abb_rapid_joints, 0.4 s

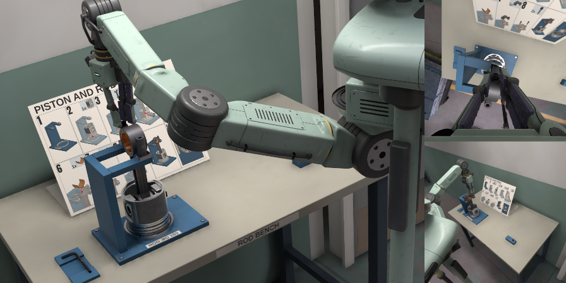R joints -54 111 74 76 73 110 -17, 759 123 1052, 0 0 -100, -18 -98 0, 19. Torso joints 610. Base. Camera -239 1142 1711, 53 -71 -47, -83 -54 -11
MoveAbsJ [-54.3,110.7,73.5,76.3,72.8,110.0,-17.4], vmax, fine, tool0;
g_MoveTo 18.8;
Set_torso [609.7];
Set_base [0.0,0.0,0.0];

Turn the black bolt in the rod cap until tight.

MoveAbsJ [-55.5,114.4,77.7,76.3,68.0,106.4,-64.4], vmax, fine, tool0;
g_MoveTo 19.7;
Set_base [0.0,-0.1,0.0];
